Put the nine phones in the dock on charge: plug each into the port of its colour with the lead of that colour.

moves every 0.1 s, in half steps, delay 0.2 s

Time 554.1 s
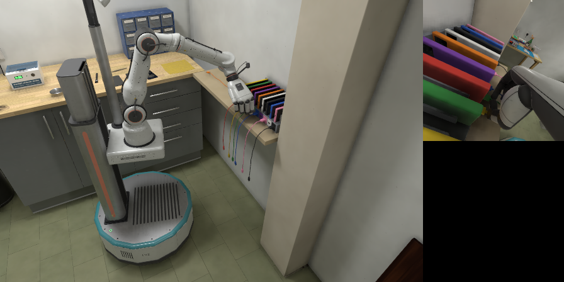C538 R546707569518598506539499408000t523555655i526574657m509562597r486557587l470557578e427608561

R513496507t504509496i502490495m500500496r499501496l500501497
R513498507500498500500m500500496r499501496l500501497
Rm500501497
Rm500501497r500502498l500501498
hold
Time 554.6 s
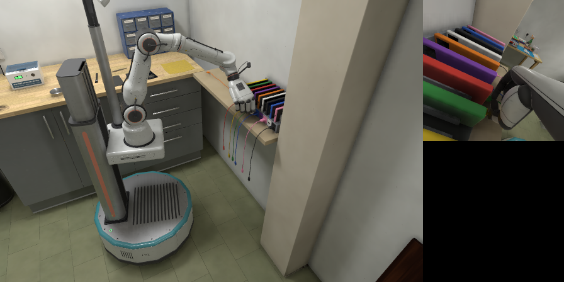C538 R547707569518598506539499408000t521555654i527574657m509562591r486558581l469558574e428609562

R508498505t505509496i502491495m500501499
R502498504t504504497i501496496m500500503r500500502l501499502
R496498500t504496499i499507498m500499511r500499505l501499505
R496498500t503490501i498513499m500499509r500498511l502496508
R498494500t503489502i498514500r500499507l501497509
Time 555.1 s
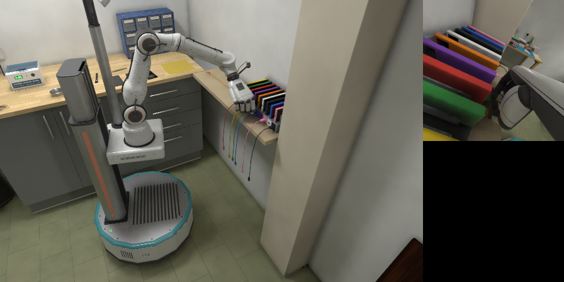C538 R547707569518598506540499408000t521555654i527575657m509563591r486559581l469559573e427608562

R498494498t501491501i499509501m500500503
R498494498t501494501m500500503r500500503l500500504
R496488498t500496500m500500503
R494482498t500497500i500501500m499500503r500500503
R490482497i500502500m499500503r500500502
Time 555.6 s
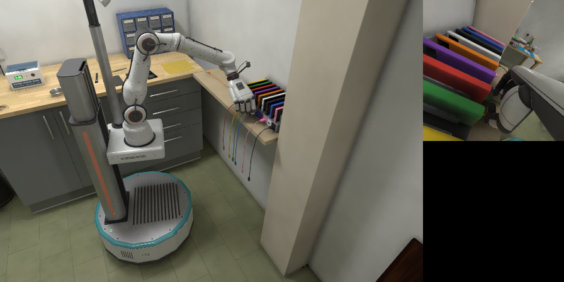C538 R546706569518598506540499408011t525543655i525589656m509562601r486557591l470555584e427608561

R486486497498498500500m500500503
R474482498496494500500t500501500m500500503
R462474499496490500500t500501500
R448466508496484500500m500500501
R438464523496480500500
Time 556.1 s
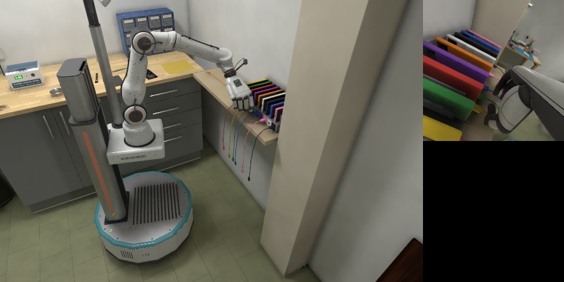C538 R542701569517598505543497410014t525542655i525591656m509562605r486557593l470556584e422607560

R429464546496474500500
R427468566496468502500
R425474586498462502500
R426482600500458502500
R431484612500458502500
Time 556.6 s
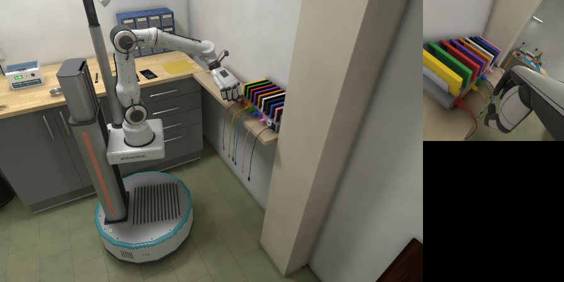C538 R524692580517598505563493423013t525542655i525592656m509562606r486557593l470556584e403604554

R437486617502462502500t499497500i499503500
R452490620502472504500t498491500i498508500
R466494623502480504500t497486507i497513507
R483500630t496488510i498509509
R495504635i498508509
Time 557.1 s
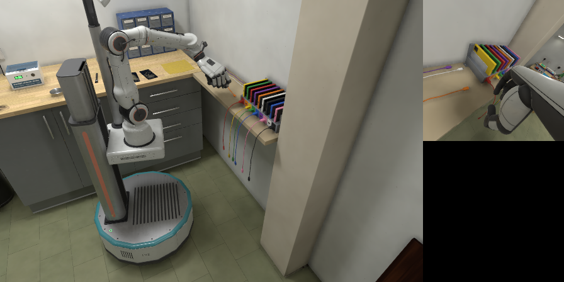C538 R507689610515599508584492446021t524537655i524597657m509562606r486557593l470556584e395604549

R503506640502504502500t499497505
R507506638502506502500
R507506640504506502500t501500500
R509506636504508500500t500499500
R509508634508506499500t500499500
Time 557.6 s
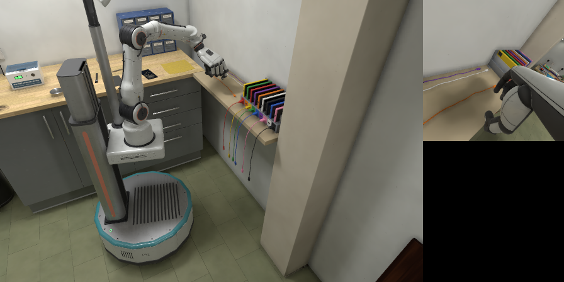C538 R506690647514599508584493446037t521526666i521607667m509562606r486557593l470556584e411606569

R509512630512504499500
R510512624518504497500
R510516622522502494500
R507518612528500494500
R508520602531500491500
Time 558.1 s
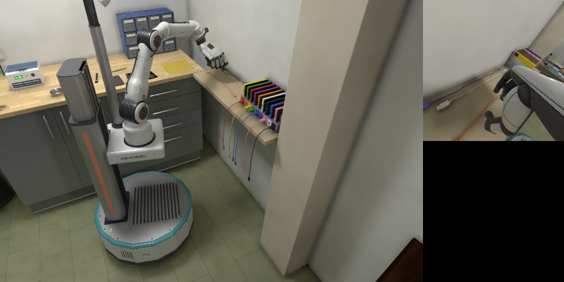C538 R508692683516598515580497440038t521526666i521607667m509562606r486557593l470556584e422618595

R507516586529500492500
R506514568524500494500
R506508546518498495500
R504504526512498497500
R501500510
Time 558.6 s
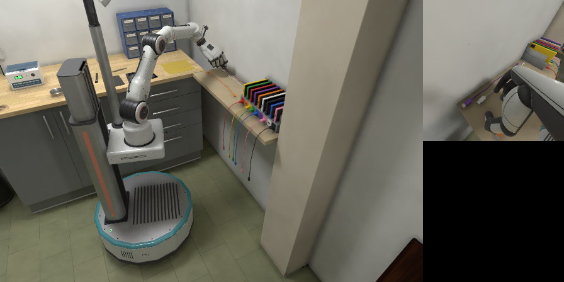C538 R509697708521591535580505440038t521526666i521607667m509562606r486557593l470556584e425627607

hold
hold
hold
hold
R504504500
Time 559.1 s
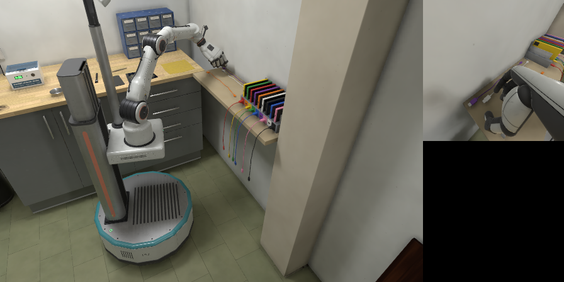C538 R510697710521590539580507441038t521526666i521607667m509562606r486557593l470556584e425628608

R510508503
R519516509
R523520510502500500500
R521524508
R517520507
R508520503
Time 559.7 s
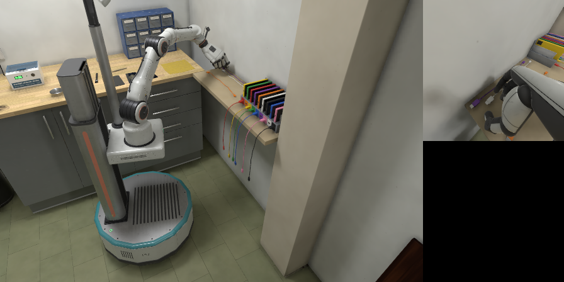C538 R513701712521590539580507441038t521526666i521607667m509562606r486557593l470556584e427631610

R502520500
R498516498
R496510496
R489504493
R479502490
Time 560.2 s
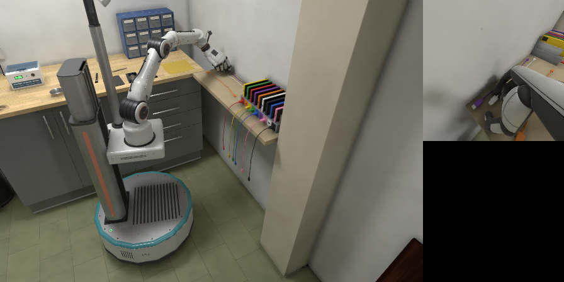C538 R516707714521590539580507441038t521526666i521607667m509562606r486557593l470556584e429634612

R469500484
R458500479
R456500478
R458498479
R471488486
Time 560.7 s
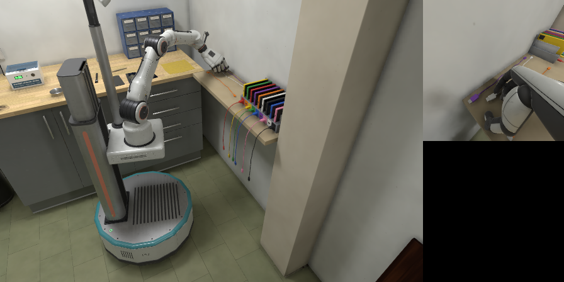C538 R510707711521589540581507441037t521526666i522607667m509562606r486557593l470556584e426629609

R483476491
R496470494
R500474498t501503495i501497495
R498480496t502509489i502492489
R494488495t503512490i503488491
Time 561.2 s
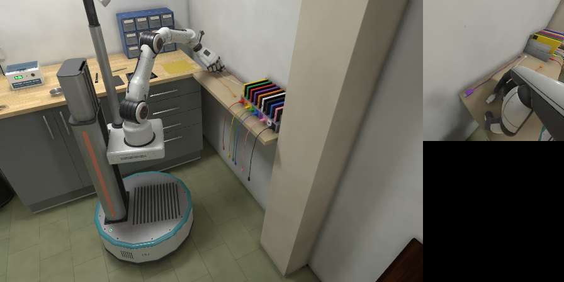C538 R504704708521589540580507441038t521526666i521607667m509562606r486557593l470556584e422625605

R487490493498496500500t502510494i502489495
R485490491498490498500t501507498
R487490489496480496500i500496499
R489492487492472497500t500503500i500498500
R497498490488462497500t500496500i501497499m500500499
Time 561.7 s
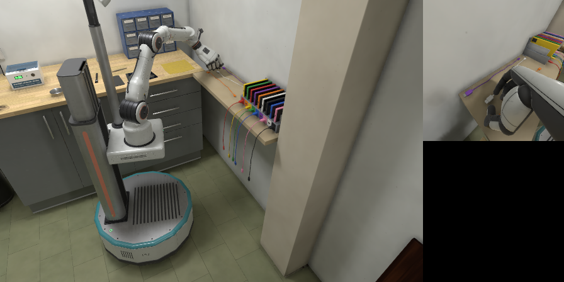C538 R502701707520590539582506444017t524539655i524593657m509562606r486557593l470556584e421623603

R503502494486454497500t500498499i501495498m500500497r500500497l500500498
R507504493486450497500t500499500i500499500m500501500r499500500l500500501
R507506493486448495500t501505499i500498499m500500499r500500499l500500499
R507506493486448495500t500503500i499503501m500500502r500500502l500500501
R508506495486448495500t500502500
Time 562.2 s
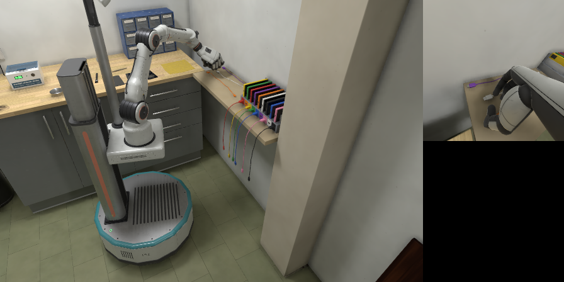C538 R501701705509594534597499477015t524539654i525589655m509562604r486557592l470556584e420617595

R508504497488448495500
R506506498488450495500
R506504496490458497500
R506502496492466497500
R502500498494476498500
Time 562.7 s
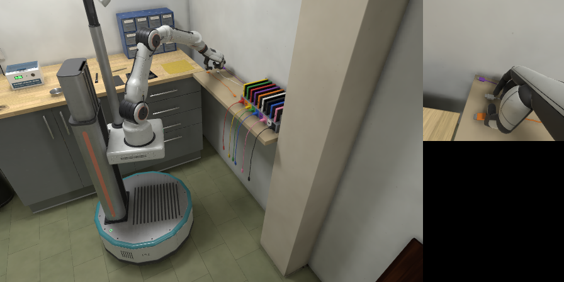C538 R502704704500598522596494526014t524542654i524592656m509562605r486557594l470556585e422615591

R500500498496486498500
R500500498500494500500
hold
hold
hold
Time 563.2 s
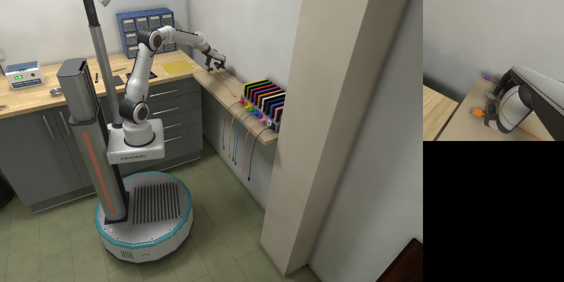C538 R503705703498599516589494545014t524542654i524592656m509562605r486557594l470556585e424616590

hold
R506500500
R512506503t500503499i500497499m500500499r500500499l501500499
R520512504500498500500t500502500i500498500m499500500r499500500l501500500
R525516506500496500500
R520514504t501505499i501496499m500500497r500500497l500500497
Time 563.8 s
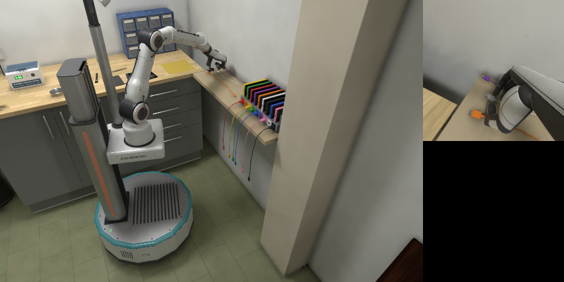C538 R505706704498599516589495545012t524543654i525591656m509562605r486557593l470556584e425616591

R512514501t500499500i500499500m500500501r500500501l500500501
R504510500500500498500t500502499i500496499m500500499r500500499l500500499
R500506498t500499501i500500501m500500502r500500502l500500502
R498502498t500502500i500498499m500501500r500501500l501500500
R500498498t500500501i500501501m500501502r500500501l501500501
